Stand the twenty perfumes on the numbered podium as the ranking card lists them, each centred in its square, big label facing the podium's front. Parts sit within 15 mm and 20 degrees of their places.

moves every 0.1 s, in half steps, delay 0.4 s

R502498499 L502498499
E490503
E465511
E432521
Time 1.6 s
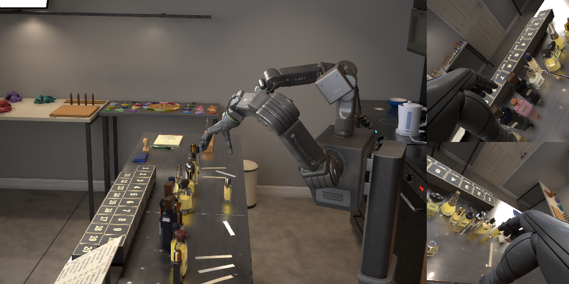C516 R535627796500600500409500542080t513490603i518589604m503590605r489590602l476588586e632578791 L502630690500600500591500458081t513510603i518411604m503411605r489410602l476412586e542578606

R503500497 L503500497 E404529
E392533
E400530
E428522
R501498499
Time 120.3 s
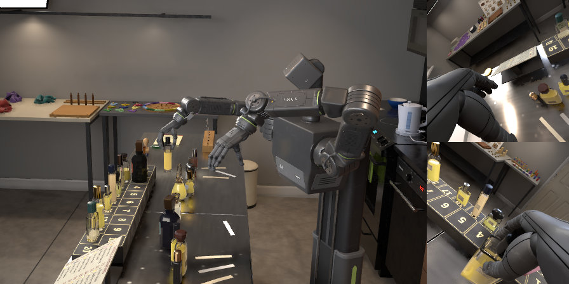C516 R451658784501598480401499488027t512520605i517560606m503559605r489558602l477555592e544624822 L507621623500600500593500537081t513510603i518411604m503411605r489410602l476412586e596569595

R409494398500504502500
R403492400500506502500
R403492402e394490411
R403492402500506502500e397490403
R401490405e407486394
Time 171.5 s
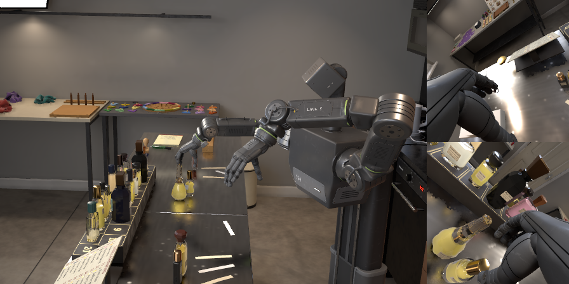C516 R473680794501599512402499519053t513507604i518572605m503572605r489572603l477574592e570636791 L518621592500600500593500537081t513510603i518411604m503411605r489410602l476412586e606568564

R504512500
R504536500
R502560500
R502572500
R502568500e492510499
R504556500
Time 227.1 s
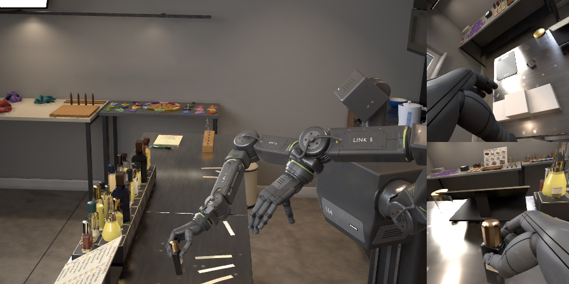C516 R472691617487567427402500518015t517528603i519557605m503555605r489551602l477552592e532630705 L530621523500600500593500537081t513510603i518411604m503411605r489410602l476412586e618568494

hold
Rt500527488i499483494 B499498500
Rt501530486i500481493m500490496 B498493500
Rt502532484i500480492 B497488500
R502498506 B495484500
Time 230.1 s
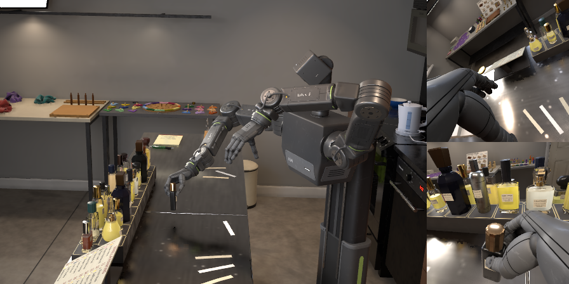C516 R461690739490567426401500514016t512527604i517555605m503556605r490550602l477552592e522629828 L520621645500600500592500538081t513510603i518411604m503411605r489410602l476412586e609568617

B481440500
Rt505530485i500480492m501489495r500497499 B482442500
B483445501
B484448501
B485452501
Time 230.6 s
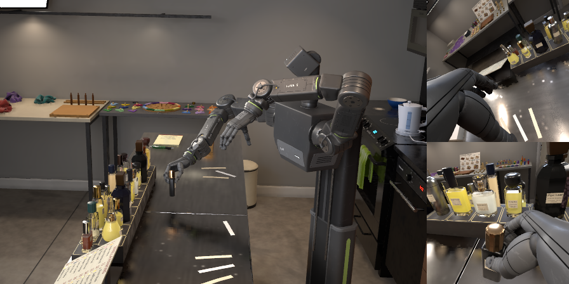C516 R457690775490567426401500513016t512527604i517555605m503556605r490550602l477552592e518629864 L517621681500600500592500539081t513510603i518411604m503411605r489410602l476412586e606568654

Rr500499500 B486455500
B487459500
B489463500
B490467501
B491471501
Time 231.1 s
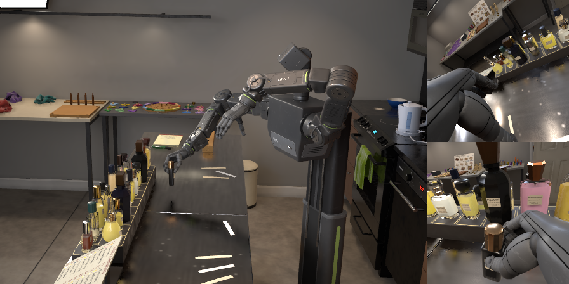C516 R455690805491567426401500513016t513527604i518555605m504556605r489550602l477552592e515629894 L514621711500600500592500539081t513510603i518411604m503411605r489410602l476412586e603568683

B492476500
B494481500
B496485500
B497490500
B498495500
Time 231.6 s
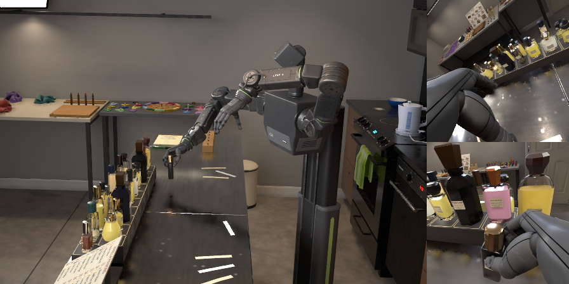C516 R453690824491567426401500513016t513527604i518555605m504556605r489550602l477552592e512629913 L512621730500600500592500539081t513510603i518411604m503411605r489410602l476412586e601568703

hold
hold
Rt505531485r500500499
hold
Rr500499499
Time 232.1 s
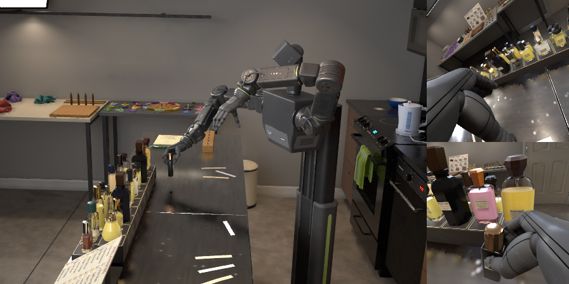C516 R452690832491567426401500513016t513527604i518555605m504556605r489550602l477552592e512629921 L511621738500600500592500539081t513510603i518411604m503411605r489410602l476412586e601568711

hold
hold
hold
R502494500
R492472500
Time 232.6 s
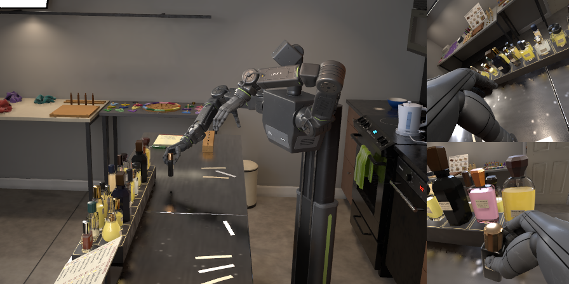C516 R452689831491567426401500513016t513527604i518555605m504556605r489550601l477552592e512629921 L512621737500600500592500539081t513510603i518411604m503411605r489410602l476412586e601568711

R480444503
R466412506502498500500
R458390506
R452376506502498502500
R450370506502498502500
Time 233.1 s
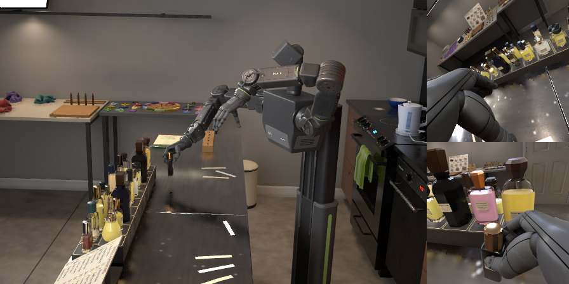C516 R451687832491567426401500513016t513527604i518555605m504556605r489550601l477552592e512629921 L512621737500600500592500539081t513510603i518411604m503411605r489410602l476412586e601568711

R450370506502496502500
R450370508504496502500e489460489
R446374509504496502500e483454481
R438382509504496502500e475458473
R418408512504496502500e462464460
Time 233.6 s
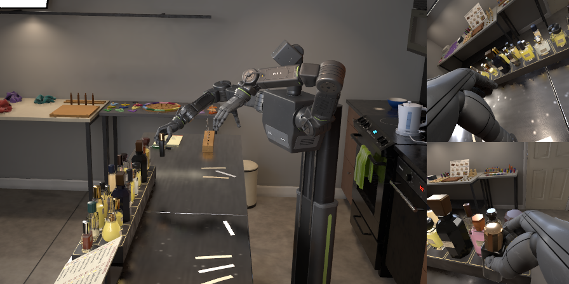C516 R441664833491568428401500512016t513527604i518555605m504556605r489550601l477552592e513622922 L512621737500600500592500539081t513510603i518411604m503411605r489410602l476412586e601568711

R399442515506494502500e451468446
R397496515506494502500
R407544515506496502500
R430588511504498502500
R450616510
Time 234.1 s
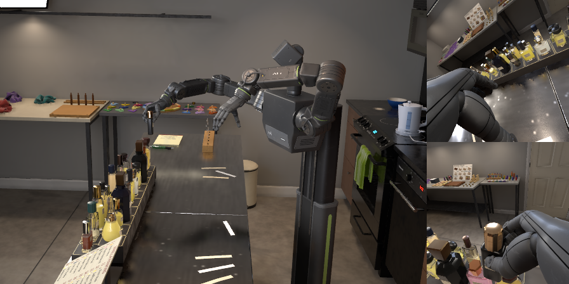C516 R427640836493571429400499508016t513527604i518555605m504556605r489550601l477552592e509614918 L512621737500600500592500539081t513510603i518411604m503411605r489410602l476412586e601568711

R464630508502500502500
R470636507502500502500
R474636505e470560459
R476636505502500502500
R482624505
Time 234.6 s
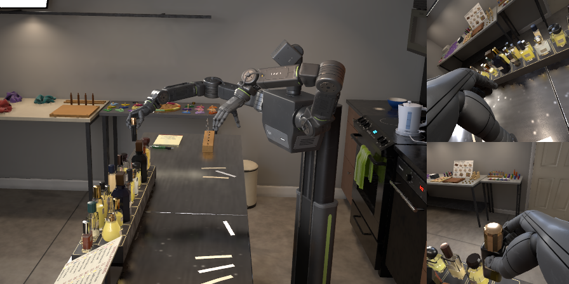C516 R409653838496573431400498505016t513527604i518555605m504556605r489550601l477552592e500615907 L512621737500600500592500539081t513510603i518411604m503411605r489410602l476412586e601568711

R486608505t506531484i499479491m500489495r500500501
R490584504
R494564502r501496499
R498544502i497480492r501498499
R500530500t503525490i498485495m500492497
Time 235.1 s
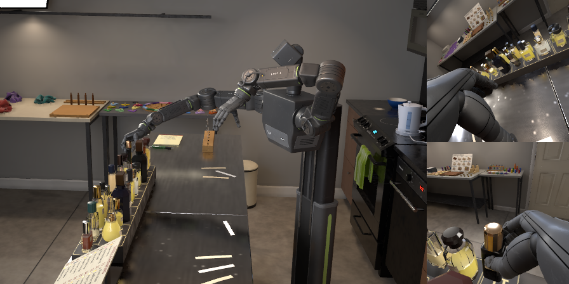C516 R403680839495573432400497504016t513527604i518555605m504555605r489550601l477552592e494628900 L512621737500600500592500539081t513510603i518411604m503411605r489410602l476412586e601568711

R502518500t500509497i500494498m500497499r500501500
R502508500t499499500i502500500m500501500r499502501l500501500
Rt499499500i501501500m500502500r499503501l500502500
Rt499499500i501501500m500502500r500503500l500503500
Rt500499500i500502500m500503500r500503500l500503500
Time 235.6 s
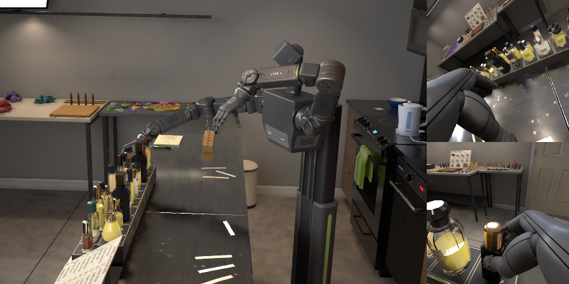C516 R401692840495573432400497504016t515526604i518556605m503555605r490548601l477552592e493639895 L512621737500600500592500539081t513510603i518411604m503411605r489410602l476412586e601568711

Rt499494500i500505500m500506500r500507500l500507500
Rt499492500i499506500r500511500l500509500
Rt499494500i499503500m500502500
Ri498500500
hold
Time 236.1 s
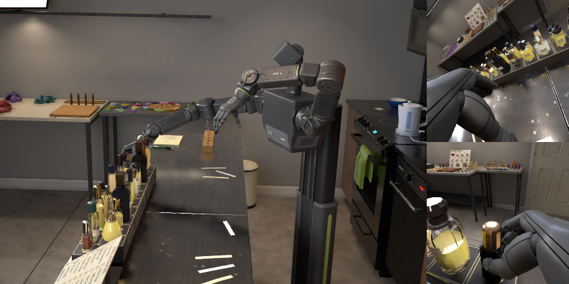C516 R401693840495573432400497504022t514523604i520558605m503559605r489553602l477556592e493640894 L512621737500600500592500539081t513510603i518411604m503411605r489410602l476412586e601568711

R506496498
hold
hold
hold
hold
R502470500t499497500i500503500m500503500r500502500l500503500
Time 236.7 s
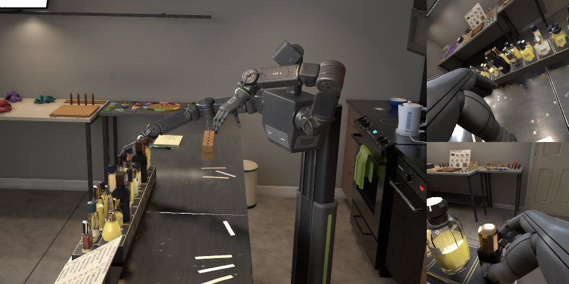C516 R401693840495573432400497504033t513516604i518562605m503562605r489563602l477564592e493639894 L512621737500600500592500539081t513510603i518411604m503411605r489410602l476412586e601568711

R502438500t499492500i500509500m500509500r500508500l500508500
R504400500t500487500i500514500m500514500r500513500l500513499
R504378500t500484500i500516500m500516500r500516500l500514497e501424522
R504364500t500483500i500515500m500517501r500516500l500513495
R506360500t500487499i500510499m500512500l500509496
R518364501i500506499r500507500
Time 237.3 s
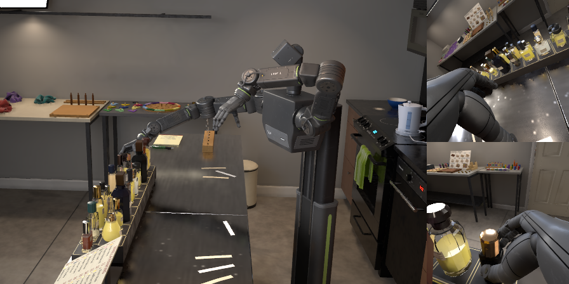C516 R401689840495573432400497504039t513513604i518565606m503565605r489566602l477568592e493637895 L512621737500600500592500539081t513510603i518411604m503411605r489410602l476412586e601568711

R536376500502498500500
R574412502506498500500
R608452505510498500500e556464571
R632482505512498497500e566482579
R642496505512498497500e570496575
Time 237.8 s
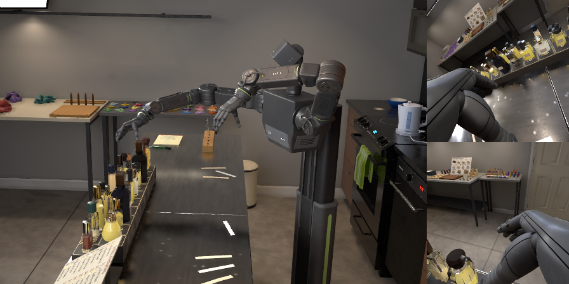C516 R402662840495573432400497504080t513492604i518585606m503587605r489587602l476586587e495621901 L512621737500600500592500539081t513510603i518411604m503411605r489410602l476412586e601568711

R644502505512498497500
R642504503514498497500
R642504503514498497500
R638504503512498497500
R620502504510498498500
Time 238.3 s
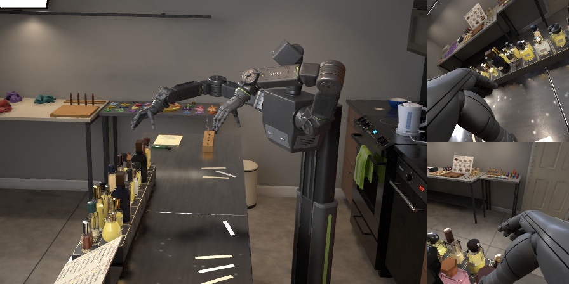C516 R423650841495578437400497504080t513491604i518588605m503588605r489589602l476586587e507614916 L512621737500600500592500539081t513510603i518411604m503411605r489410602l476412586e601568711

R596502503
R560502501
R530502499
hold
R504500498502498500500
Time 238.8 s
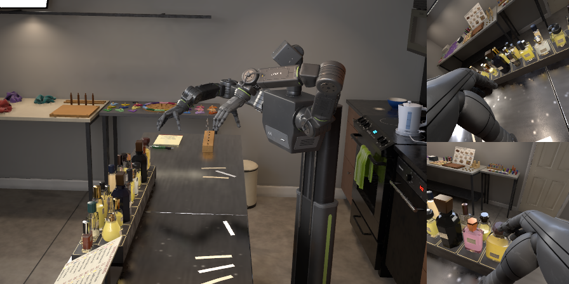C516 R452651842495583445400497504080t513491604i518588605m503588605r489589602l476586587e521621928 L512621737500600500592500539081t513510603i518411604m503411605r489410602l476412586e601569711

hold
hold
hold
hold
hold
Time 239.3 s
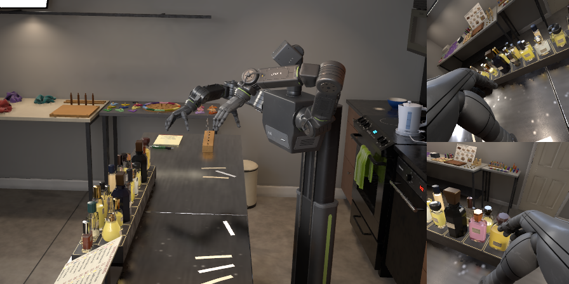C516 R459652843497584446400498503080t513491604i518588605m503588605r489589602l476586587e525623930 L512621737500600500592500539081t513510603i518411604m503411605r489410602l476412586e600569711

hold
hold
hold
hold
hold
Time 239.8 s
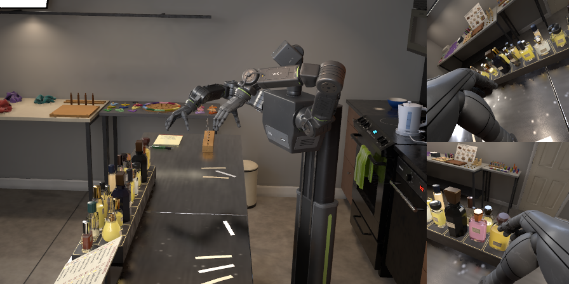C516 R459652843497584446400498503080t513491604i518588605m503588605r489589602l476586587e525623930 L512621737500600500592500539081t513510603i518411604m503411605r489410602l476412586e601569711

hold
hold
hold
hold
hold
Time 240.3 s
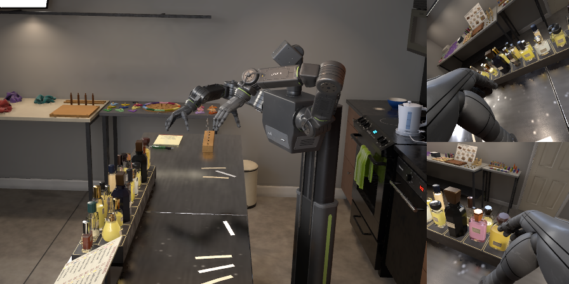C516 R459652843497584446400498503080t513491604i518588605m503588605r489589602l476586587e525623930 L512621737500600500592500539081t513510603i518411604m503411605r489410602l476412586e601569711

done
